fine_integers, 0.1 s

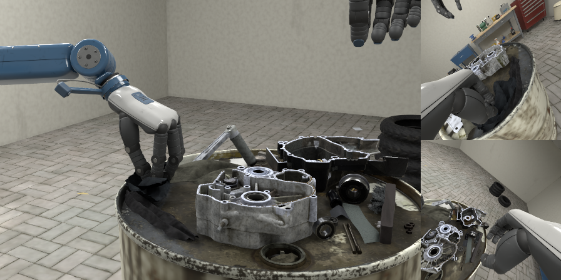R 598 -470 333, 0 0 -100, 100 0 0, 42, tips 21 35 177, 30 99 178, 6 98 178, -18 99 173, -39 103 155. L 652 -68 24, 0 -11 -99, -5 99 -11, 0, tips 21 -55 177, 30 -74 179, 6 -71 178, -18 -70 173, -39 -73 155. Camera -121 -595 366, 86 44 -27, 46 -89 0
59800,-46992,33331,-22198,-22191,-2,4241,2136,3475,17665,2965,9855,17797,586,9837,17790,-1759,9940,17268,-3927,10271,15505,65207,-6793,2363,-844,31347,-1666,0,2087,-5547,17685,3005,-7366,17904,571,-7061,17760,-1752,-7037,17282,-3948,-7305,15519

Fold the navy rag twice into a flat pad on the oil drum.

59823,-46991,33317,-22206,-22202,-1,4236,2140,3444,17670,2963,9853,17738,586,9839,17795,-1762,9932,17271,-3919,10252,15504,65181,-7061,2245,-850,31351,-1664,16,2217,-6966,17230,2921,-6335,17565,597,-6809,17643,-1753,-7035,17285,-3946,-7302,15520
